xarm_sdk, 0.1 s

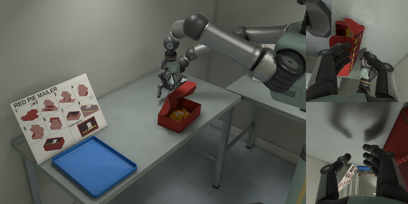R 737 -49 64, 18 57 -80, -98 18 -10, 30, tips 0 -25 145, 23 23 147, 0 23 147, -23 23 147. L 623 78 240, 3 -7 -100, 100 8 2, 31, tips 0 25 145, 23 -24 147, 0 -24 147, -23 -24 146. Base. Camera -133 1375 1051, 47 -71 -52, -83 -56 2
right.set_servo_cartesian([736.9, -48.8, 64.0, -172.9, 36.1, -96.0])
right.set_gripper_position(202)
right.move_thumb(0.0, -24.6, 145.0)
right.move_index(23.0, 23.0, 146.8)
right.move_middle(0.0, 23.1, 146.7)
right.move_ring(-23.0, 23.3, 146.8)
left.set_servo_cartesian([622.6, 78.3, 240.1, 178.8, 3.9, 94.7])
left.set_gripper_position(210)
left.move_thumb(0.0, 25.2, 145.2)
left.move_index(23.0, -23.6, 146.7)
left.move_middle(0.0, -23.6, 146.7)
left.move_ring(-23.0, -23.6, 146.4)
base.move(0.0, 0.0, 0.0)

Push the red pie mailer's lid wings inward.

right.set_servo_cartesian([719.3, -103.9, 84.4, -177.8, 33.6, -98.8])
right.set_gripper_position(205)
right.move_thumb(0.0, -24.9, 144.9)
right.move_index(23.0, 23.3, 146.8)
right.move_middle(0.0, 23.2, 146.7)
right.move_ring(-23.0, 23.9, 146.8)
left.set_servo_cartesian([641.5, 135.5, 234.3, 177.4, 7.1, 97.6])
left.move_thumb(0.0, 25.7, 145.3)
left.move_index(23.0, -24.0, 146.7)
left.move_ring(-23.0, -24.1, 146.6)
base.move(0.0, 0.1, 0.0)
